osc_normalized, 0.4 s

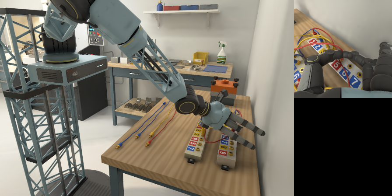R 870 48 961, 70 51 -50, 58 -81 -1, 0, tips 0 -11 157, 30 112 167, 0 7 160, -30 112 167. Base. Camera 775 -762 1350, -32 88 -35, 94 34 0

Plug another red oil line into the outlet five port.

[-0.004, 0.000, -0.102, -0.012, -0.012, 0.000, 1.00, 0.000, 0.000, 0.000, 0.000, -0.057, 0.031, 0.000, 0.001, 0.006, 0.000, -0.062, 0.036, 0.000, 0.000, 0.000]
